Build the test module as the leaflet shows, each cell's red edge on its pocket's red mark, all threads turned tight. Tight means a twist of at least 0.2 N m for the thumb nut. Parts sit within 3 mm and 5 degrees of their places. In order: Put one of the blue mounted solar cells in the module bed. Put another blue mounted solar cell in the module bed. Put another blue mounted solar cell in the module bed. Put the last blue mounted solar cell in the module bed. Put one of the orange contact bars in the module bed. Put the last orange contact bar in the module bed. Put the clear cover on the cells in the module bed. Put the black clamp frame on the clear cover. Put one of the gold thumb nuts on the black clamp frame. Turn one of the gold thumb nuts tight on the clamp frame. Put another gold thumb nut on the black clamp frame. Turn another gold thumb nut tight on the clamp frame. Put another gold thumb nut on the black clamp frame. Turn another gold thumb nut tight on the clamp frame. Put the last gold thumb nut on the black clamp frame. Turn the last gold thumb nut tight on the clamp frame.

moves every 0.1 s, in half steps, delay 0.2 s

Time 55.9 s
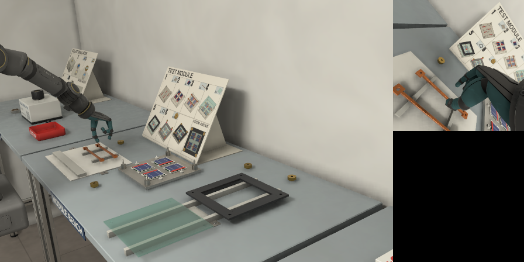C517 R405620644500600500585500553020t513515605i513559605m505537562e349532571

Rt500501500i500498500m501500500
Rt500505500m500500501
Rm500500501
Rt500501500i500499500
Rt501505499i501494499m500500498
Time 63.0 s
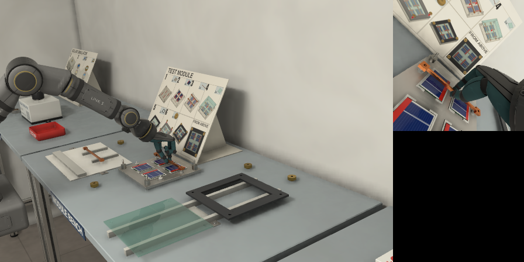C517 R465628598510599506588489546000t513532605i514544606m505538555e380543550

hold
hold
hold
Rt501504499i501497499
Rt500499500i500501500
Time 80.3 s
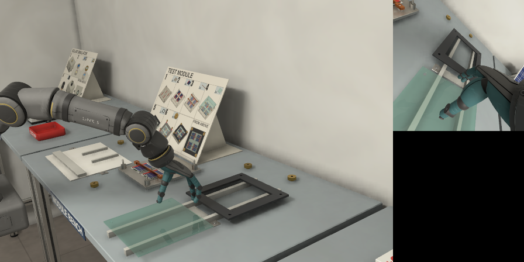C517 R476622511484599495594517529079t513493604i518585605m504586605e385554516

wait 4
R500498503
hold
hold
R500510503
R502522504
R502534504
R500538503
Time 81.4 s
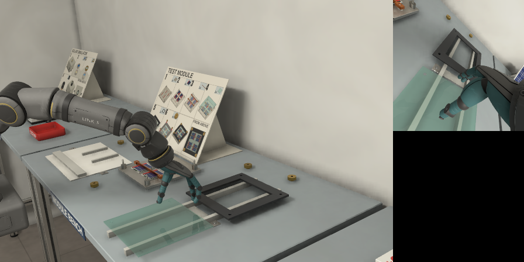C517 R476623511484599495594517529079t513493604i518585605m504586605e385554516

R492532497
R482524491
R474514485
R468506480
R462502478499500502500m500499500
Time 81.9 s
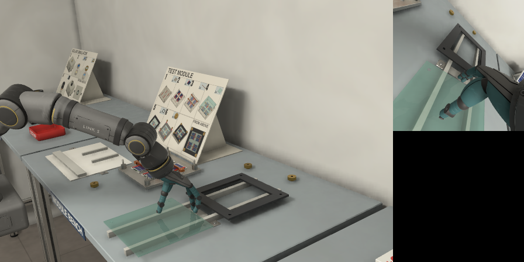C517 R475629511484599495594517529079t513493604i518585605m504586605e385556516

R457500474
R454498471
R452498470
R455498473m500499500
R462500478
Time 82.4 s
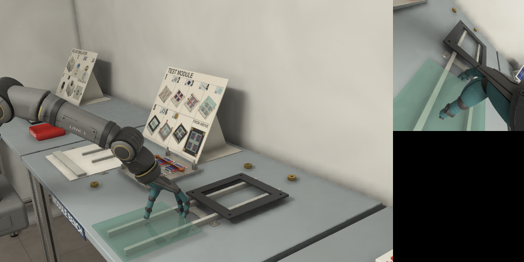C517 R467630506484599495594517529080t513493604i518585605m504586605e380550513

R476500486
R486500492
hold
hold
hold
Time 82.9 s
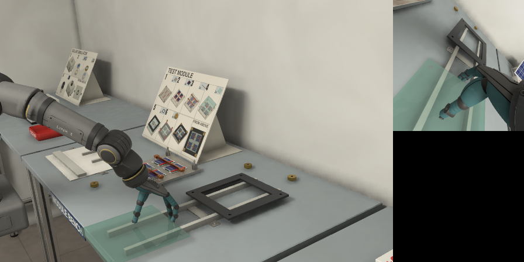C517 R461630502484598495594517529079t513493604i518585605m504586605e375547510

hold
R505488504t500503500i500497500
R509476507t500509500i500491500
R509466507t500512500i500488500
R506460505t500511500i500489500
R503452502t500511500i500489500
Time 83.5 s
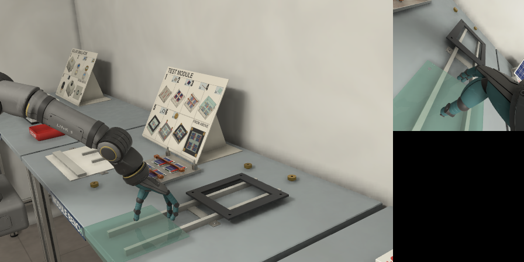C517 R461627502483598495594518529070t513499605i517579606m504586605e375546511

R502446501t500512500i500489500
R502458501t500506500i500498500m500497500
Rt501517497i500491499m500490500
R500490500t500502500i500497500m500496500
Rt500501500m500493500
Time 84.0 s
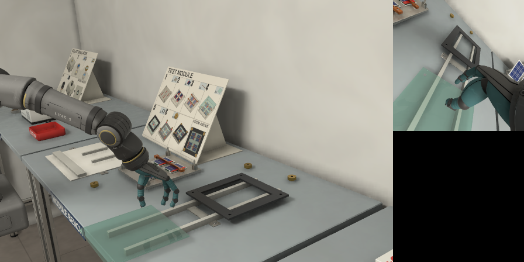C517 R462619503483598495594518529048t513514605i517566606m504584605e374544513

Rm500490500
Rm500488500
Rm500488500
R500500500502502501500t500507499i500495499m500499500
R494500498506510502500t501522494i500485496m500496499
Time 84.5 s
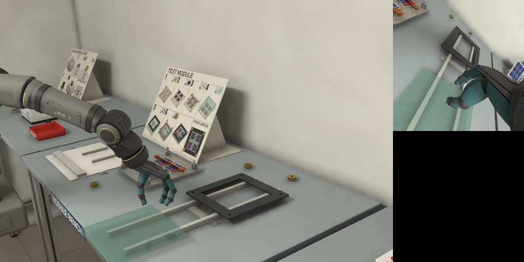C517 R462618503483598495594518529036t513517604i517562606m504569605e373543513

R485502493511524506500t500499500i500501500m500496500
R473502486520542510500i500505501e486492492
R462504480529562518500e482490491
R451502475538582522500
R442500467547602527500
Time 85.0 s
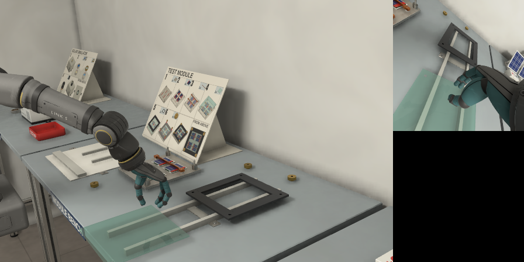C517 R459618502480598504597519516028t513521604i517560605m504563605e373543512

R435498459553618529500
R432496454557632532500
R431492448561642533500e463476499
R429490444562650534500e460476499
R429488439565652533500e459476501
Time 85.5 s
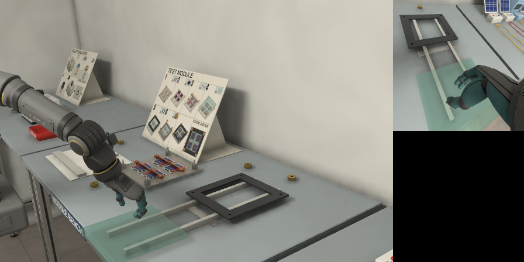C517 R447618496484584553579542456031t513518604i517561605m504562605e367539512

R429488439564650532500e461476505
R431488438562644528500
R435490444556632526500
R440490447551618522500
R448492456544600519500
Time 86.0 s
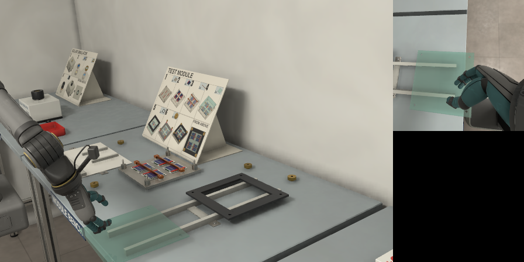C517 R434615484541555573503579439031t513518604i517561605m504562605e359534512

R458492467537580514500
R470496477527558511500
R480498487516534505500
R492498494508516503500
hold
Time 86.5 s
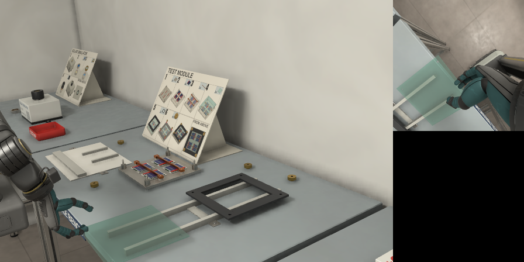C517 R426613476574544550465590473031t513518604i517561605m504562605e355531514

hold
hold
R500514500
R500532500
R500554500
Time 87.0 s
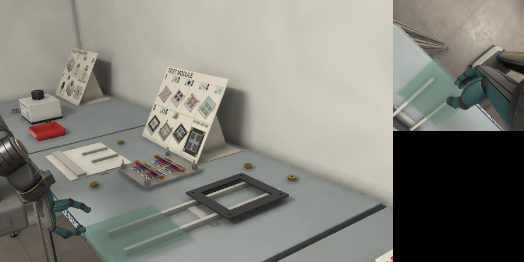C517 R425613475576544548463590477031t513518604i517561605m504562605e354531514

R502568501
R500570503
R500560503
R502540501e505512481
hold
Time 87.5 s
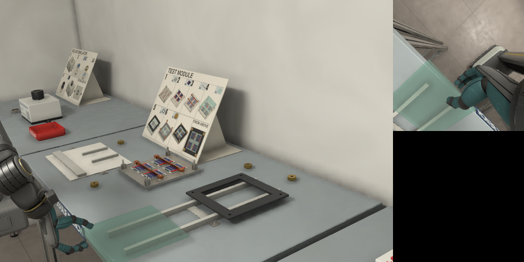C517 R425624475576544548463590477031t513518604i517561605m504562605e357534511

hold
hold
hold
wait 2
R504504508504504495500
R507510513506508489500
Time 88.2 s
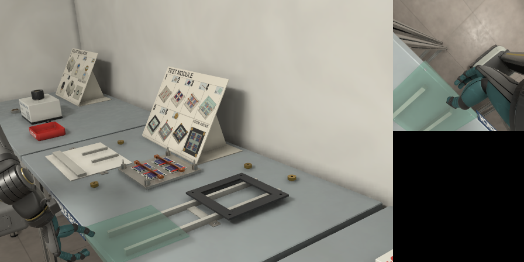C517 R425628475576544548463590477031t513518604i517561605m504562605e358535508

R514510518507514488500
R518506516505520491500
R521502519502526497500
R522500517501530498500
R519500518500536500500
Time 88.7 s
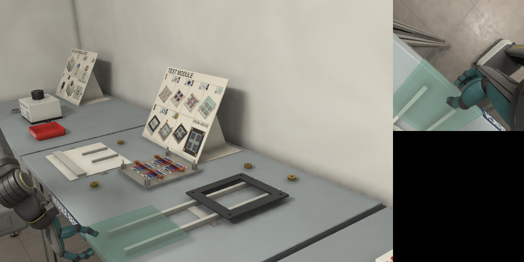C517 R428629477582538543467593483031t513518604i517561605m504562605e357535508

R516500515500542500500
R513498513498546499500
R509496512495546493500
R504494511487534485500
R498492509479520478500
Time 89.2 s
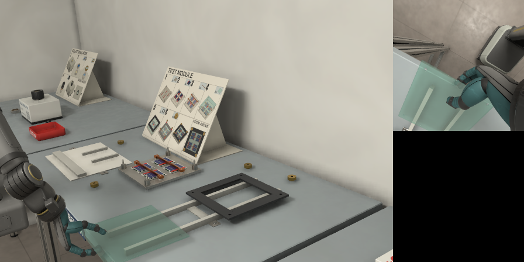C517 R431629479591537519464593492031t513518604i517561605m504562605e357532512

R493494505480510484500
hold
hold
R502498501498500499500
R502498501
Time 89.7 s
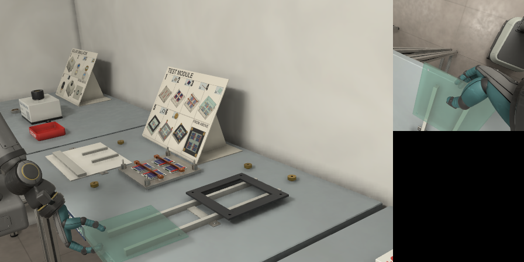C517 R431628480596529504472595486032t513517604i517563605m504562605e352530514

hold
Ri501498500
hold
Rt500512501
Rt502525496
Rt504532489
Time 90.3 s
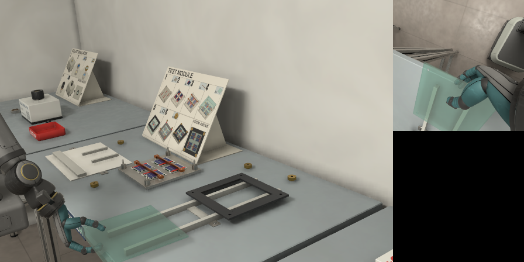C517 R431628480596528504473595486032t513517604i518562606m504562605e352530514

Rt505532485
hold
Rt502511493
Rt503512490
Rt503515486
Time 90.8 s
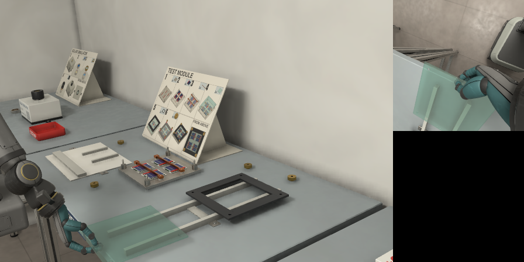C517 R431628480596528504473595486000t517553594i519563606m504562605e352530514

Rt503515486
Rt503513487i499494499m500497499
Rt502511489i499492499
Rt502510490
hold
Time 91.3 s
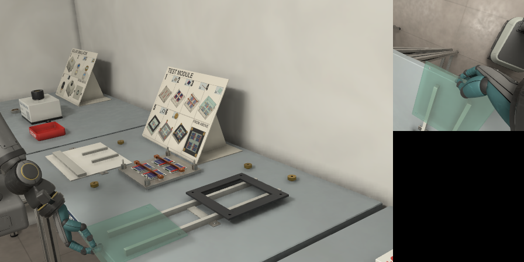C517 R431627480596528504473595486000t519558590i518567606m504565606e352530514

hold
R500494500504500495500
R500486500507500488500
R500466500510500480500
R503448502513500477500
R517424508510500480500
R535412520508498486500t499510490
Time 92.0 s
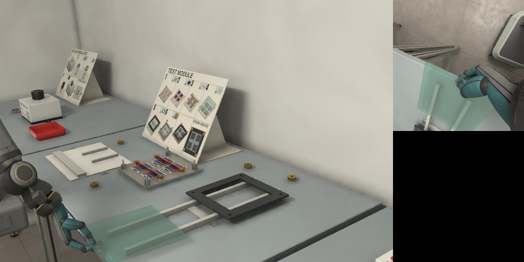C517 R431624480598522505479597490000t519558590i518567606m504567606e350530514

R560424540m500493499
R579450562504498498500t497510490
R584474581503498500500t499510491
R581488597503498500500e521504509
R570494608
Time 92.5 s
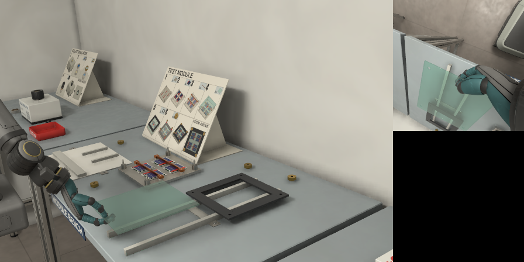C517 R440611487599515507486599494000t518559590i518568606m503568606e348526520

R561496617503498500500
R551496619
R543496623503498500500
R536496625
R530496627503496500500
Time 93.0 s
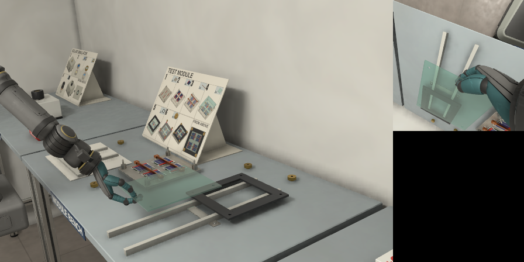C517 R453610507599515508485599495000t518559590i518568606m503568606e352527523

R523496630e517500536
R516496629e516498551
R507496630e511496560
R500496630503498500500e508496555
R493494629e504498544
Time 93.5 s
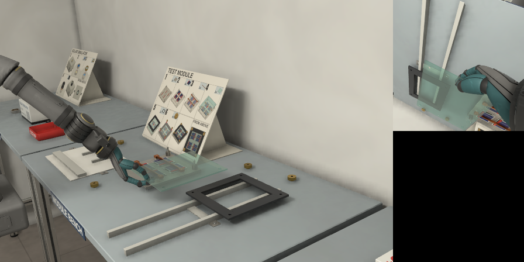C517 R459610535598515510485599496000t518559590i518568606m503568606e356527530

R486494629503496500500
R477494627
R466496624502496501500
R451496617
R439496607
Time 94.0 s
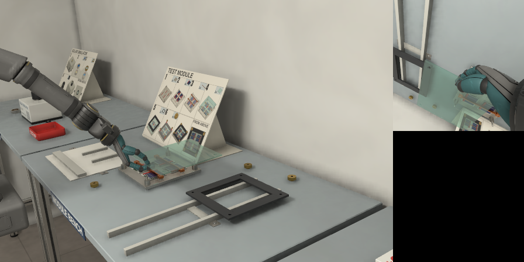C517 R456609561598515511485599497000t518559590i518568606m503568606e357526539

R431498585503498500500
R429500564
R446512539
R466522521
R485520509
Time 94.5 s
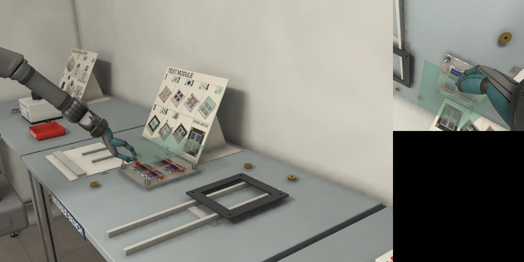C517 R445609579598516513485599498000t518559590i518568606m503568606e353525543

hold
hold
hold
hold
hold
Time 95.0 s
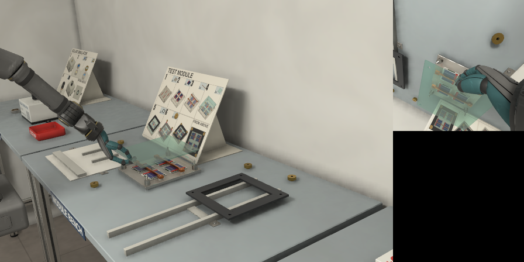C517 R440612581598516513485599498000t518559590i518568606m503568606e353525544

hold
R502498501500500500500
R502500501
R503508500500498500500
R503516500499498502500
R503520500
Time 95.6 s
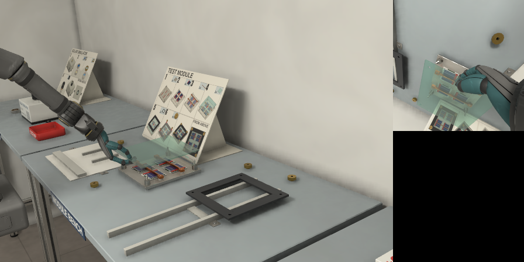C517 R440613581598516513484599498000t518559590i518568606m503568606e353525544

R503522500499498502500
R503524500499496502500
R503524500499496502500
hold
hold
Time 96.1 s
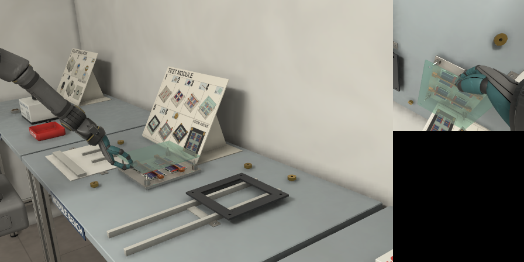C517 R441617582597517514483598496000t518559590i518568606m503568606e356527545

R500502500
R500500500
hold
hold
hold
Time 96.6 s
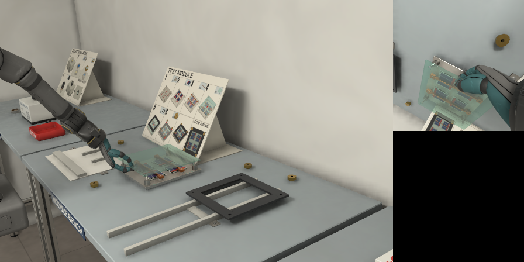C517 R441619582597518515482598495000t518559590i518568606m503568606e358527545

R500500500
R500504500
R500508500500500497500
R502510501
R502510501
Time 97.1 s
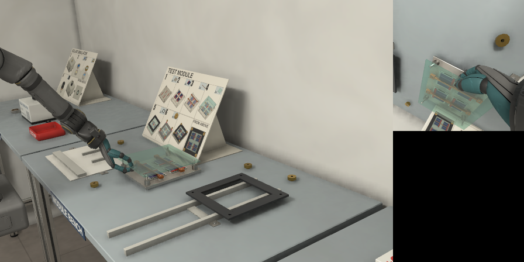C517 R441619582597518515482598495000t518559590i518568606m503568606e358527545

R500508500
R500510500
R501510498
R501510498
R501510498
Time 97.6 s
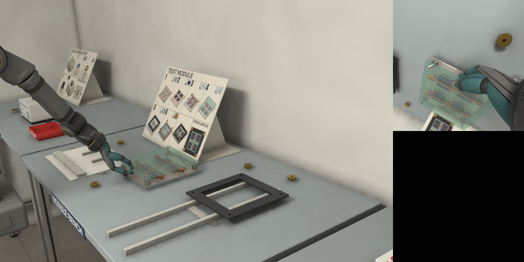C517 R441622582597517515483598495000t518559590i518568606m503568606e361528545

R500498500
hold
hold
hold
hold
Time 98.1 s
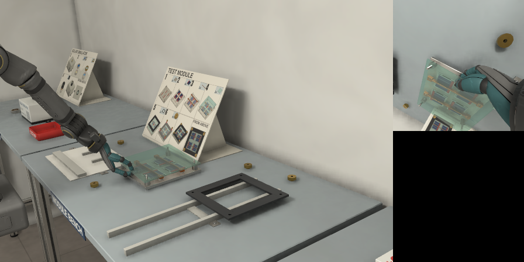C517 R441623582597518515483598495000t518559590i518568606m503567606e361529545

Rm500493498
R501500498500500500500t500508493i500492500m500494499
Rt500504497i500497500m500497500
Rt499500500i500501500m500501500
Rt500499500m500501500
